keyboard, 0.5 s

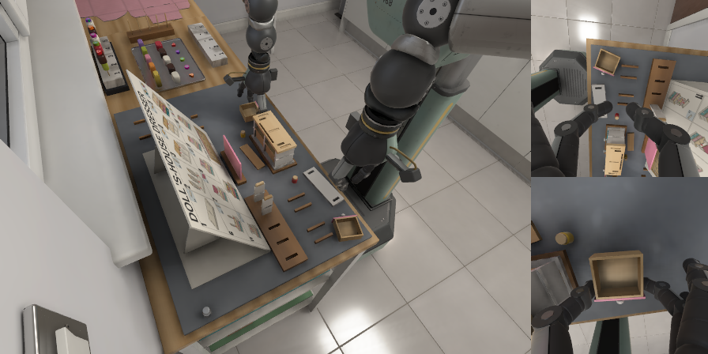R -4 624 709, -5 100 -1, -36 0 93, 51, tips 0 -36 145, 23 83 143, 0 33 146, -23 85 142. L 187 460 328, 0 100 0, -88 0 -48, 16, tips 0 17 145, 23 -103 129, 0 -16 147, -23 -103 129. Base. Camera 1471, 4 81 58, 100 -5 0

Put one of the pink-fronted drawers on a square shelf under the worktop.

R> d52 r48 w19 i2 q5 l4 x15 index 0 -1 1 ring 0 -2 1 L> w1 x1
